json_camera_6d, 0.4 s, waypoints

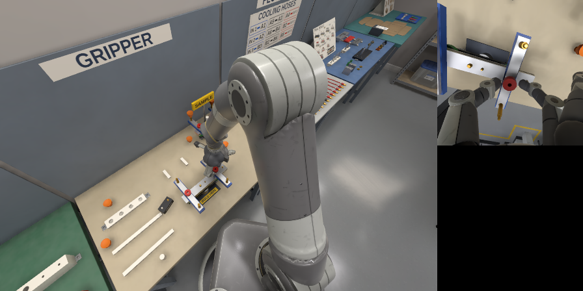R -15 111 841, 0 59 81, 53 -69 50, 36, tips 0 -31 176, 30 122 159, 0 28 178, -30 123 158. Base. Camera 1725, 0 -59 -80
{"arm": {"position": [-0.015, 0.111, 0.841], "rotation": [-0.849, -0.426, 0.313, 0.529, -0.685, 0.501], "gripper": 0.036, "thumb": [0.000, -0.031, 0.176], "index": [0.030, 0.122, 0.159], "middle": [0.000, 0.028, 0.178], "ring": [-0.030, 0.123, 0.158]}, "base": [0.000, 0.000, 0.000]}

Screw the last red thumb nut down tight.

{"arm": {"position": [-0.014, 0.111, 0.840], "rotation": [-0.951, 0.250, -0.184, -0.311, -0.765, 0.564], "gripper": 0.035, "thumb": [0.000, -0.030, 0.176], "index": [0.030, 0.124, 0.157], "middle": [0.000, 0.028, 0.178], "ring": [-0.030, 0.125, 0.157]}, "base": [0.000, 0.000, 0.001]}
